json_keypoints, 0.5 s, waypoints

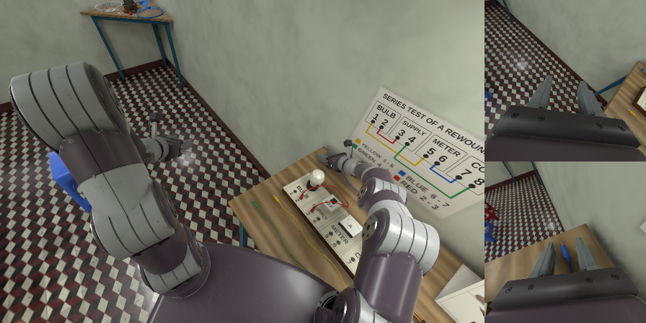R 709 -162 27, 66 51 -56, 60 -80 -1, 41. L 414 377 249, 80 -1 -61, -1 -100 0, 50. Base. Camera 14 23 779, 58 18 -80, 31 -95 0
{"right": {"points": [630.3, -222.9, 94.1, 691.0, -138.0, 27.5, 727.8, -186.5, 27.1]}, "left": {"points": [318.9, 377.3, 321.4, 414.2, 341.7, 248.9, 414.7, 411.4, 248.7]}, "base": [0.0, 0.0, 0.000]}

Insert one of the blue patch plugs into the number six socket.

{"right": {"points": [628.2, -221.9, 94.0, 695.5, -145.3, 27.9, 718.9, -175.6, 27.7]}, "left": {"points": [319.6, 378.1, 322.4, 414.1, 342.4, 248.9, 414.4, 412.1, 248.4]}, "base": [0.0, 0.0, 0.001]}
